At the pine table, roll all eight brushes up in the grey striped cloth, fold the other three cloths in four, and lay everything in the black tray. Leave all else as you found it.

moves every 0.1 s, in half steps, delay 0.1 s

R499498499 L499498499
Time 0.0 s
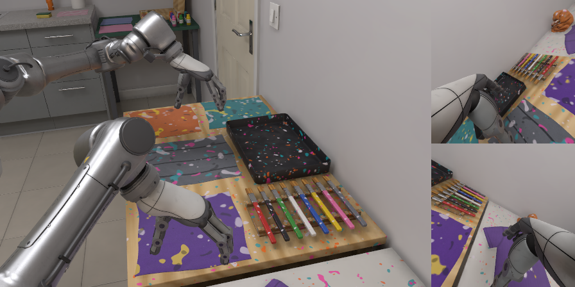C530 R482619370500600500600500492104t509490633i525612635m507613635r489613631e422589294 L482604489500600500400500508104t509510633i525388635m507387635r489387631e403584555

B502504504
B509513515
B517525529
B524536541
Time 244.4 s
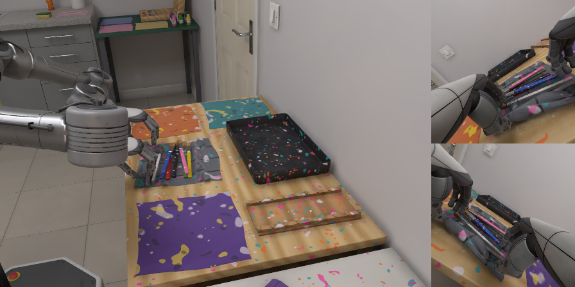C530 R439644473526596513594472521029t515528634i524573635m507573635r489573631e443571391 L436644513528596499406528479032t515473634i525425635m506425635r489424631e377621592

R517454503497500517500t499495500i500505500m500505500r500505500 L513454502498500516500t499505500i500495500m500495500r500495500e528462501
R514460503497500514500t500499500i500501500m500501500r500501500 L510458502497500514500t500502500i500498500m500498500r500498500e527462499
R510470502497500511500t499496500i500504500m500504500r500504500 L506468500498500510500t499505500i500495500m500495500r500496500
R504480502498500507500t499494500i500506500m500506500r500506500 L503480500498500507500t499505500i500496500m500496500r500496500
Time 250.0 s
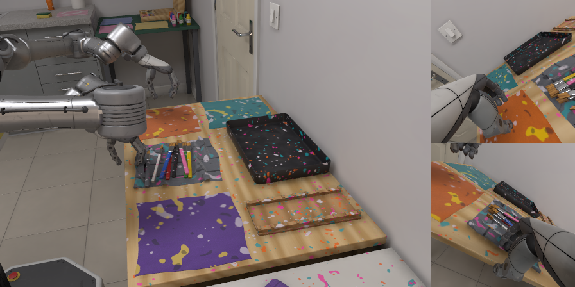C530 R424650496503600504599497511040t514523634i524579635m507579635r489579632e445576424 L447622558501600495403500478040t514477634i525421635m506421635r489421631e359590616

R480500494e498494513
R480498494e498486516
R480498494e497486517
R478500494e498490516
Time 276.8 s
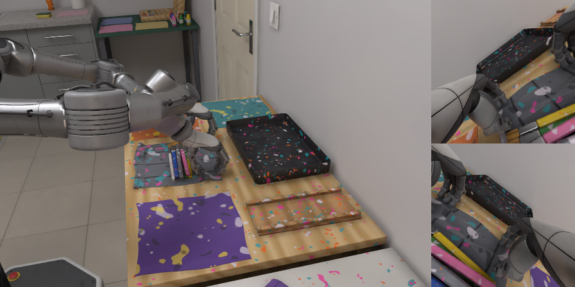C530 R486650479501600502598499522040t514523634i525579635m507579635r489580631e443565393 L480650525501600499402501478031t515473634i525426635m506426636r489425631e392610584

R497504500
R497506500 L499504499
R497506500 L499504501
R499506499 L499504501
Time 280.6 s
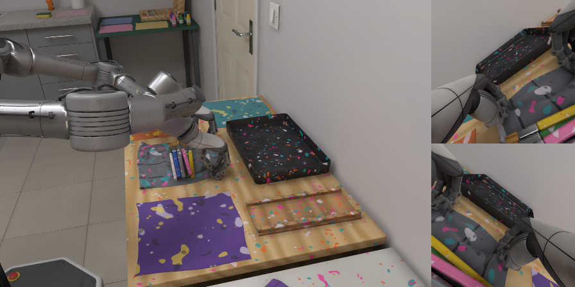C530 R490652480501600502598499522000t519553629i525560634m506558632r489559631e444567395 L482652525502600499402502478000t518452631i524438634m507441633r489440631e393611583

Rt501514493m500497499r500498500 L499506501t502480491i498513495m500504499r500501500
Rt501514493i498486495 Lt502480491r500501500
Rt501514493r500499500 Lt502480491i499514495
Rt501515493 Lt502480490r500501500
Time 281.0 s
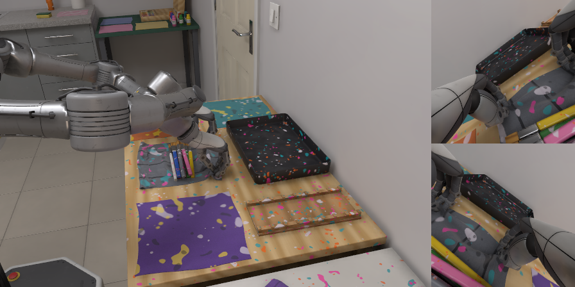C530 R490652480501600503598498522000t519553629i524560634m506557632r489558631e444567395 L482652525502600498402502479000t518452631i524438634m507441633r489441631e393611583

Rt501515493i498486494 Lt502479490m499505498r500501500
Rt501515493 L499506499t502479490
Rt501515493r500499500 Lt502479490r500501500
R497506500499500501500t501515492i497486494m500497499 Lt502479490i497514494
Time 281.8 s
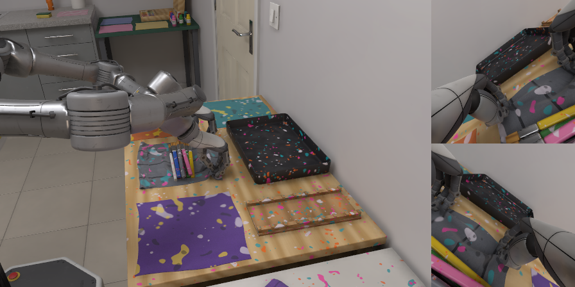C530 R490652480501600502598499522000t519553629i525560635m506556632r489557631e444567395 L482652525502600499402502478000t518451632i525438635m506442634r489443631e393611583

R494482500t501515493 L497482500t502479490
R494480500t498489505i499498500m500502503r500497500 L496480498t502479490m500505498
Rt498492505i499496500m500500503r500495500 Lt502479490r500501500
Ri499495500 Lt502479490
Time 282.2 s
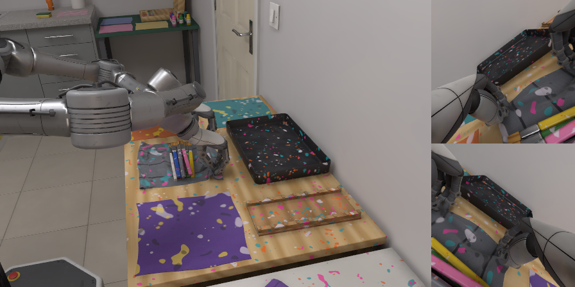C530 R490649480500600502598499522000t519553630i526561635m506556633r489556631e444565395 L482649525502600499402501478000t519451632i525438635m506441634r489443631e393610583

Rt500499502i499494500m500497501r500501500 Lt502479490
Rt501504501i500494500m500495500r500499500 Lt502479490
Ri500493499m500495500 Lt502479490i498516494m500506498
Rt501513496i498491497m500496498 Lt502479489
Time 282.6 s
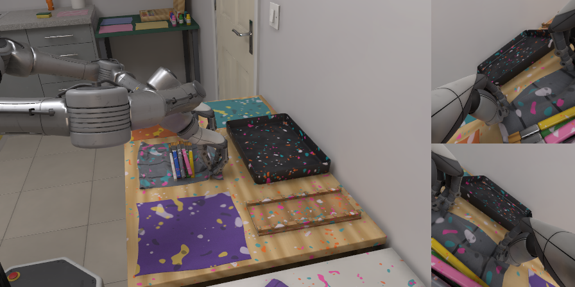C530 R490649480500600502598499522000t518545635i525557636m506555636r489553632e444565395 L482649525502600499402501478000t519451632i525438635m506441634r489444631e393610583

Rt503526490i496485494m500492496 Lt502479489m500506497
Rt504535484i494481491m499490494 Lt502478489i497516493m500506497r500501500
Rt504533484 Lt502478489
R497496500t503530486i493482492 Lt502478489
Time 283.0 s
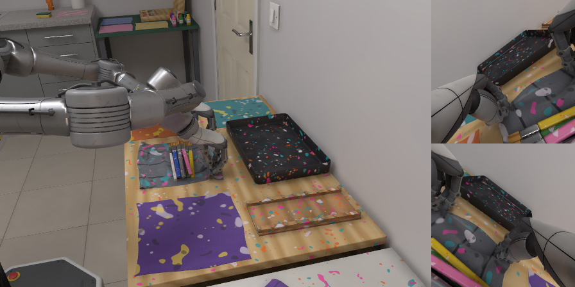C530 R490649480500600502598499522000t518549635i527555636m506552636r489551632e444565395 L482649525502600499402501478000t518451632i526438635m506442634r489444631e393610583

R497494500t501517492i494486494m501500499r500503500 Lt502478489
R497490500t500503498i495491497m501505502 Lt502478489
R497486497t498490501i496501499m501510503r500507500 Lt502478489
R497484497501500499500t499494501i498497499m501508504r500502500 Lt502478489
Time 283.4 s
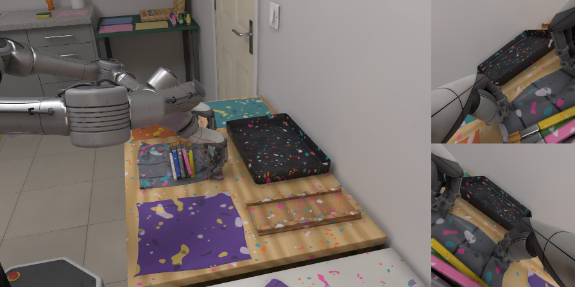C530 R490648480500600502598499522000t519553634i528558637m506546632r489553631e444565395 L482649525502600499402501478000t518451632i526438635m507442634r489444631e393610583

R496486498t499492501i499503500m501509503r500504500 Lt502478489
R494490500t499497500i499500499r500499500 Lt502478489
R493494498t499493500i500505500m500509502r500503500 Lt502478489
Rt499497500i500501499m500507503r499500500 Lt502478489
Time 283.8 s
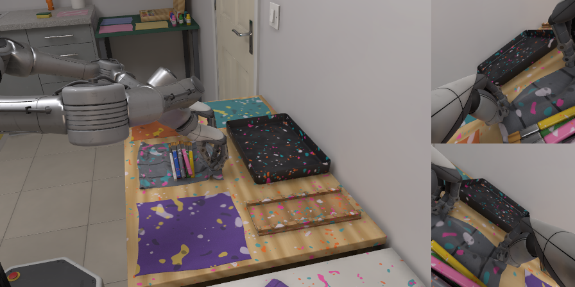C530 R489645480501600502598498522000t518547634i526556636m506551632r489557631e443563394 L482649525502600499402501478000t518451632i526438635m507442634r489444631e393610583

R494498497t499496500i501506500m500506501r500504500 Lt502478489
R494498497t500499501i500505501m500502501r500502500 Lt502478489
R493498498t499496500i500505499m500505500r500505500 Lt502478489
R493500498t500499500m500501500r500501500 Lt502478489
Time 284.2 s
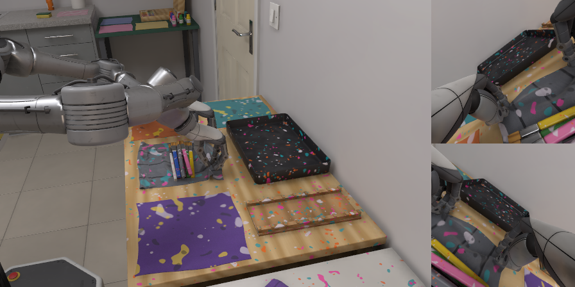C530 R489645480501600502598498522003t517541635i525560637m506560635r489560631e443563393 L482649525502600499402501478000t518451632i526438635m507442634r489444631e393610583

R494500497t499496500i500504499m500504500r500504500 Lt502478489
R494500497t499494500i500508500m500506500r500506500 Lt502478489
R496502498t498491500i500510500m500510500r500509500 Lt502478489
R497506500t498489500i500511500m500511500r500509500 Lt502478489
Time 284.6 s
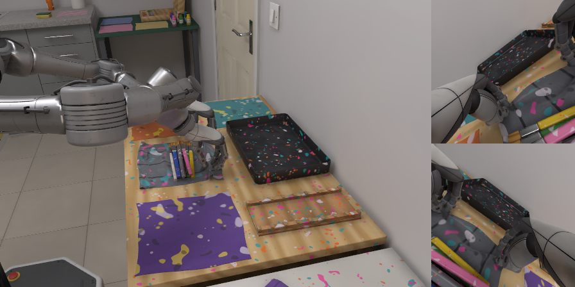C530 R488645479501600502598499522010t516537634i525564635m506564635r488564631e443563393 L482649525502600499402501478000t518451632i526438635m507442634r489444631e393610583

R499508501t498489500i500511500m500511500r500510500 Lt502478489
R499510501t498490500i500510500m500510500r500511500 Lt502478489
R497514500 Lt502478489
R497514500 Lt502478489
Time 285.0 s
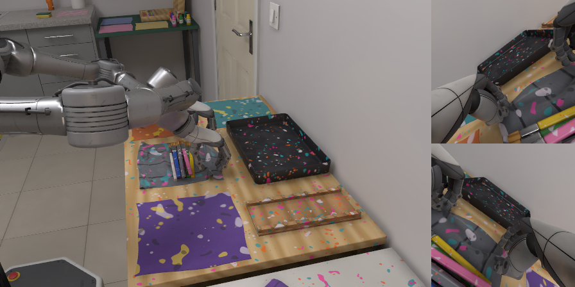C530 R488647479501600502598499522037t514525634i525577635m506577635r488577631e443564393 L482649525502600499402501478000t518451632i526438635m507442634r489444631e393610583

R497510500 Lt502478489
R497506500 Lt502478489
Lt502478489
R499500499 Lt502478489
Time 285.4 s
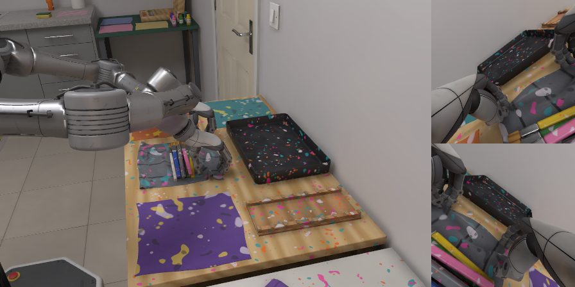C530 R488650479501600502598499522043t514521634i525580635m506581635r488581631e443566393 L482649525502600499402501478000t518451632i526438635m507442634r489444631e393610583

Lt502478489
Lt502478489
Lt502478489
Lt502478489
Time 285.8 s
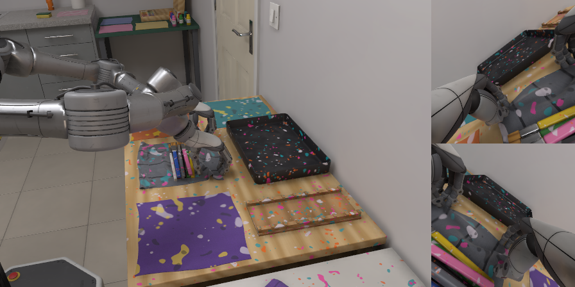C530 R488650479501600502598499522043t514521634i525580635m506581635r488581631e443566393 L482649525502600499402501478000t518451632i526438635m507442634r489444631e393610583

Lt502478489
R499500501 Lt502478489
R499504501 Lt502478489
R497504500 Lt502478489
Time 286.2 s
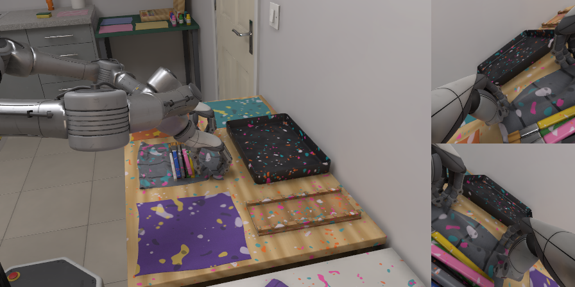C530 R488650479501600502598499522043t514521634i525580635m506581635r488581631e443566393 L482649525502600499402501478000t518451632i526438635m507442634r489444631e393610583

R497504500 Lt502478489
R497504500 Lt502478489
R497504500 Lt502478489
R499506499 Lt502478489
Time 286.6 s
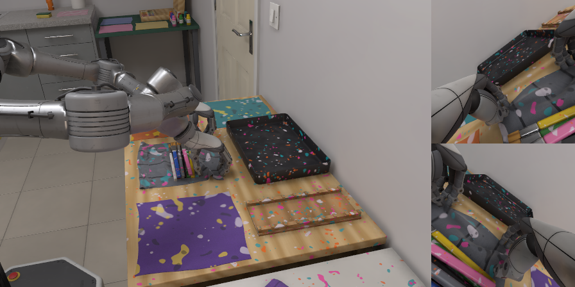C530 R488651479501600502598499522043t514522634i525580635m506581635r488581631e444566394 L482649525502600499402501478000t518451632i526438635m507442634r489444631e393610583

Lt502478489
R499504499t500499499 Lt502478489
Rt500501500i500498500m500498500r500498500 Lt502478489
R500504500t500505500m500499500r500495500 Lt502478489
Rt501511499i499495500m500498500r500494500 Lt502478489
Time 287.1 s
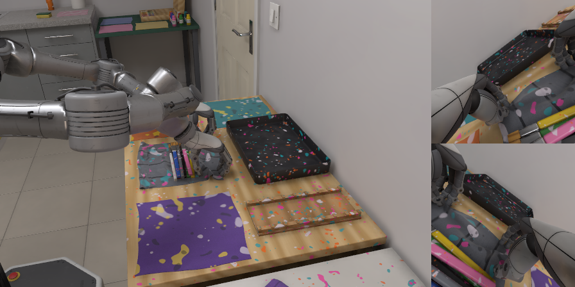C530 R488651479501600502598499522043t514521634i525580635m506580635r488581631e444567394 L482649525502600499402501478000t518451632i526438635m507442634r489444631e393610583

R501504499t502521496i499491498m500496499 Lt502478489
R503504500t503529492i499486497m500493498 Lt502478489
R503502500t502523493i499488497m500492498r500497500 Lt502478489
R500502500t500512496i499492498m500494499r500496500 Lt502478489
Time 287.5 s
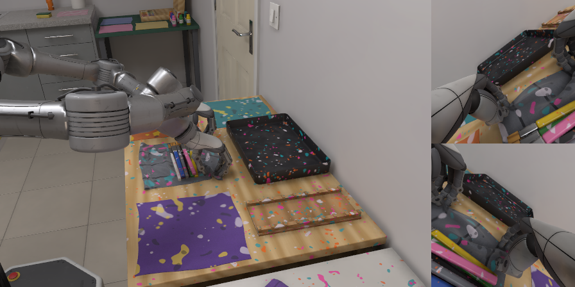C530 R488652479501600502598499522017t517540631i524570634m506576634r488575631e444567394 L482649525502600499402501478000t518451632i526438635m507442634r489444631e393610583

R500500500t498502500m500496500r500495500 Lt502478489
R500502500t498499502i500498500m500497501r500495500 Lt502478489
R503502500t498498502 Lt502478489
Rt498500501m500498501r500497500 Lt502478489
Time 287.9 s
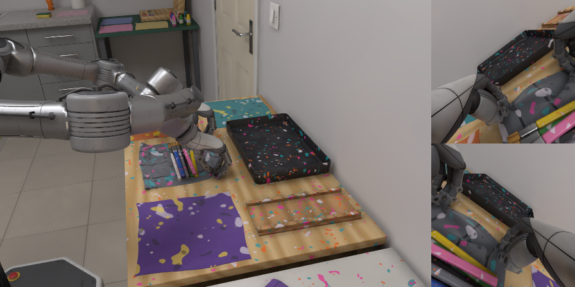C530 R489652480501600502598498522002t519548629i523564632m506568633r488569631e444567394 L482649525502600499402501478000t518451632i526438635m507442634r489444631e393610583

R500504500t499501500i500498500r500497500 Lt502478489
R500506500t499502499i500498500m500499501r500497500 Lt502478489
R501506499t499503499i500498500m500499501 Lt502478489
R501504499t499507497i500496499m500498500r500498500 Lt502478489
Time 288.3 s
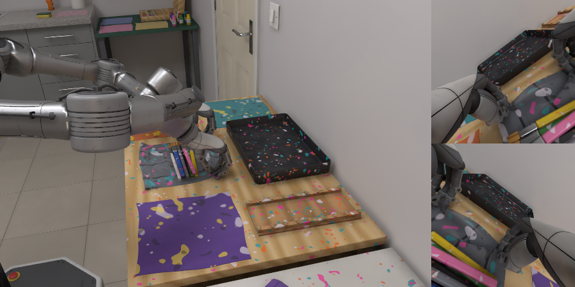C530 R490652480501600502598498522001t518547630i524562633m506566633r488566631e444567395 L482649525502600499402501478000t518451632i526438635m507442634r489444631e393610583

R503506500t500512495i500493498m500497500 Lt502478489
Rt500514494i499492498m500496500 Lt502478489
R501506499t501515494m500497500r500499500 Lt502478489
R503506500t501516493i499491497m500497499r500498500 Lt502478489
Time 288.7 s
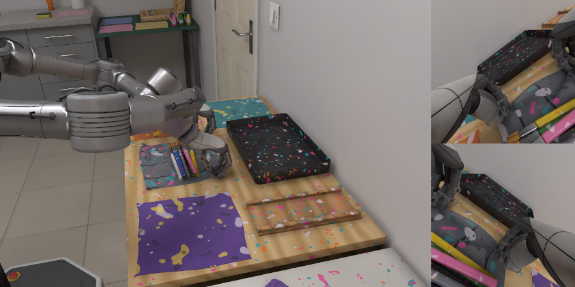C530 R490652480501600503598498522000t518548630i524561633m506563633r489564631e444568395 L482649525502600499402501478000t518451632i526438635m507442634r489444631e393610583

Rt501517493i499490497m500497500 Lt502478489
R501504499t501517492m500497499r500498500 Lt502478489
R501506499t501517492i498489496r500498500 Lt502478489
R503506500t501518492i498488496m500497499r500498500 Lt502478489
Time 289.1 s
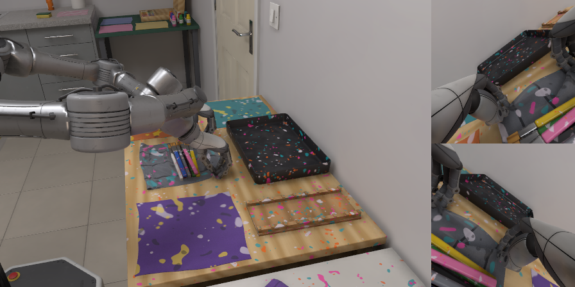C530 R491652480501600503598498522000t518548631i524561633m506560633r489562631e444568395 L482649525502600499402501478000t518451632i526438635m507442634r489444631e393610583

Rt501518492 Lt502478489
R500504500t501518492 Lt502478489
Rt501519491m500497499r500499500 Lt502478489
Rt502520491 Lt502478489
Rt502520491i498488495r500499500 Lt502478489
Rt502520491 Lt502478489
Rt502520491i498487495m500497499r500499500 Lt502478489
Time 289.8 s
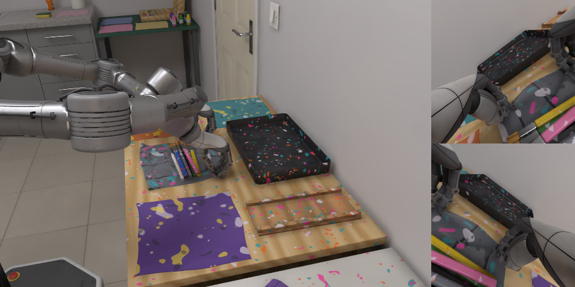C530 R491652480501600503598498522000t518549631i524561634m506559633r489559631e444568395 L482649525502600499402501478000t518451632i526438635m507442634r489444631e393610583

R499506499t502520491 Lt502478489
Rt502520491m500496499 Lt502478489
Rt502520491i499486495r500499500 Lt502478489
Rt502520490 Lt502478489
R499506499t502520490i498485494 Lt502478489
R497502500t502521490m499495498r500499500 L497496500t502478489
R497496500t502521490 L497494500t502478489
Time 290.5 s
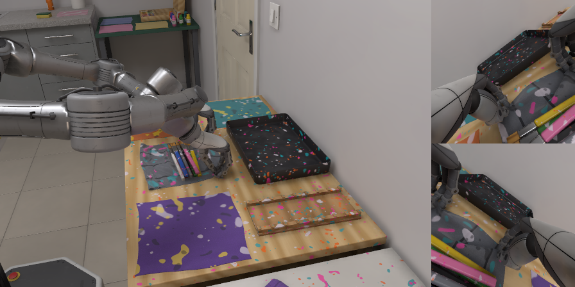C530 R491652480501600503598498522000t518549632i525561634m507559633r489558631e444567395 L482649525502600499402501478000t518451632i526438635m507442634r489444631e393610583

R497490500t502521490 L497492500t502478489
R497482500t502521490 L497490500t502478489
R496474498500500497500t502521490 L494484500t502478489
R493472498t502521490 L493480498500500497500t502478489
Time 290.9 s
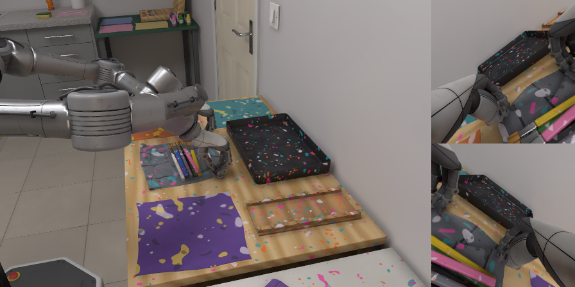C530 R491650480501600502598498522000t519549632i525561635m506558633r489557631e444566395 L482648525502600499402501478000t518451632i526438635m507442634r489444631e393609584

R490474498500500497500t502521490 L493476498502500496500t502478489
R492476500499500496500t502521490i498484494r500499500 L492476500502500496500t502478489
R492478500t502521490 L493478498502500496500t502478489
R493484498500502497500t502521490i497484494m500495498 L493484498500500497500t502478489
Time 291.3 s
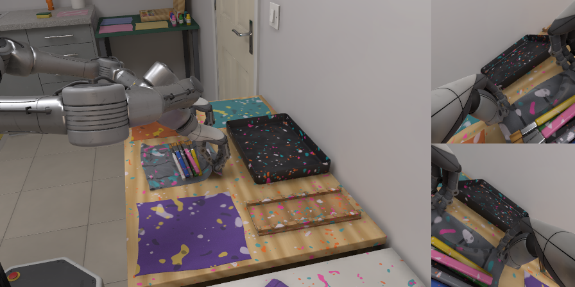C530 R490645480504600502597496522000t519550632i525561635m506559633r489557631e443563394 L481643525504600499402504478000t518451632i526438635m507442634r489444631e393608585

Rt502521490 L496490498t502478489
Rt502521490 Lt502478489
Rt502521489i497483493 Lt502478489
Rt502521489m500494498r500499500 Lt502478489
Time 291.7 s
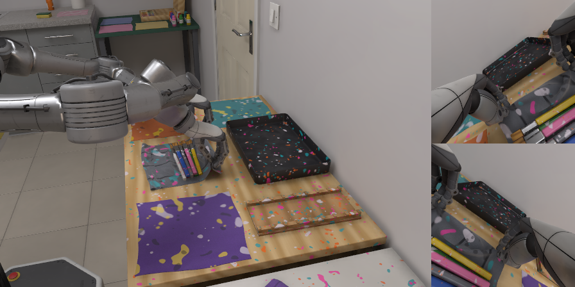C530 R490643480505600502598495521000t519550632i525561635m506559634r489556631e443562393 L480641525505600499403505478000t518451632i526438635m507442634r489444631e393608585

Rt502521489 Lt502478489
Rt502521489 Lt502478489
Rt502521489 Lt502478489
Rt502521489 Lt502478489
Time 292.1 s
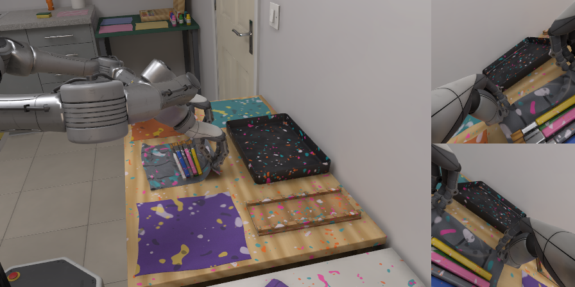C530 R490643480505600502598495521000t519551632i527561635m505558634r489556631e443562393 L480641525505600499402505478000t518451632i526438635m507442634r489444631e393608585

Rt502521489 Lt502478489
Rt502521489 Lt502478489
R494494500501500499500t502521489 L493494498500500497500t502478489
R490492498502498496500t502521489 L486490497500500494500t502478489
R484490498502498493500t502521489 L479486495502500493500t502478489
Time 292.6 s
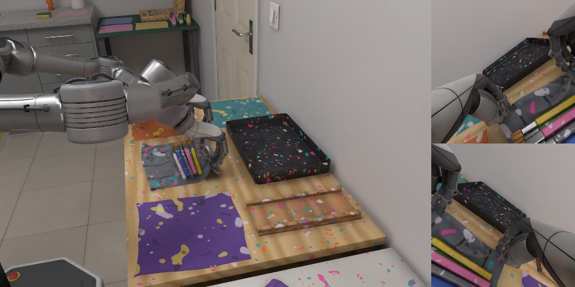C530 R489643480506600503597494521000t519551632i527561635m505558634r489555631e443562393 L480641524507600499403506478000t518451632i526438635m507442634r489444631e393608585

R480488497503500492500t502521489 L476482495503500492500t502478489
R479488495502500490500t502521489 L473484495502500490500t502478489
R479492495502500490500t502521489 L473488495502500490500t502478489
R480494497502500493500t502521489 L475494494503500492500t502478489
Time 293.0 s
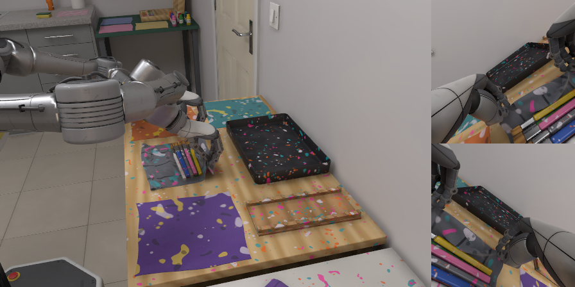C530 R486641479512599504597487522000t519551632i527561635m505558634r489555631e442561391 L475638523513599501403513478000t518451632i526438635m507442634r489444631e391609587

R480496497502500493500t502521489 L475500494502500493500t502478489e491506505
R480498497500500492500t502521489 L475500494502500493500t502478489
R479498495502500490500t502521489 L473498495502500493500t502478489
R479498495502500493500t502521489 L473498495502500493500t502478489
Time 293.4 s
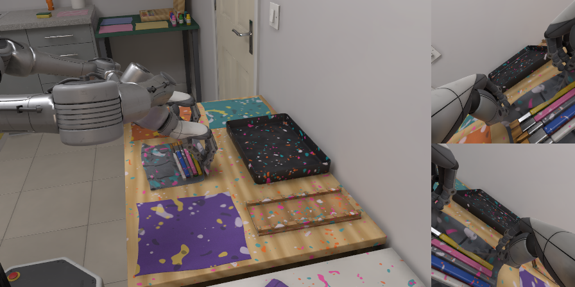C530 R482640478518598506596481522000t519551632i527561635m505558634r489555631e442561389 L470637522519598502404519479000t518451632i526438635m507442634r489444631e388610589

R479498495502500493500t502521489 L472500494502500493500t502478489
R479498495500500492500t502521489 L473500495503500492500t502478489
R477500497502500490500t502521489 L475500494502500490500t502478489
R476500495503500492500t502521489 L473504495502500490500t502478489
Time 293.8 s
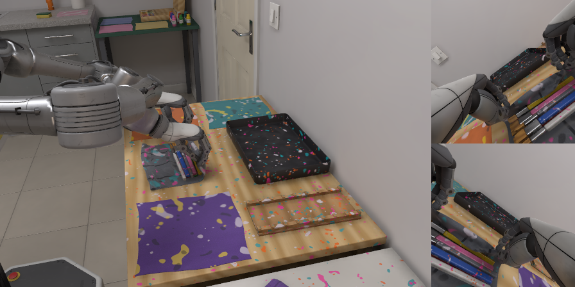C530 R478640477524597507594475522000t519551632i527561635m505558634r489555631e442561388 L465637521525597504406525479000t518451632i526438635m507442634r489444631e386613590

R475502494503500492500t502521489 L472506494503500492500t502478489
R475502494500500492500t502521489 L472510494503500492500t502478489e489512503
R476504495500500492500t502521489 L472512494502500493500t502478489
R480504497502500493500t502521489 L477510497502500493500t502478489
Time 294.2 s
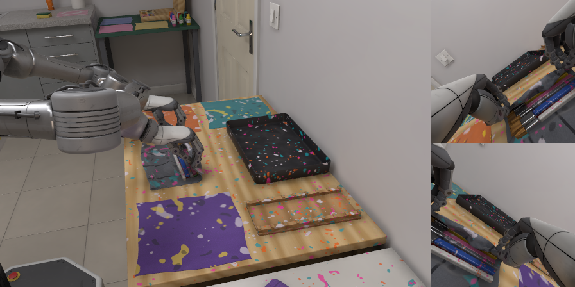C530 R474640476530595508593469521000t519551632i527561635m505558634r489555631e442563387 L460639520531595505407532479000t518451632i526438635m507441634r489444631e383617590

R484504498502500496500t502521489 L485506495t502478489
R492502497500500497500t502521489 Lt502478489
Rt502521489 Lt502478489
Rt502521489 Lt502478489
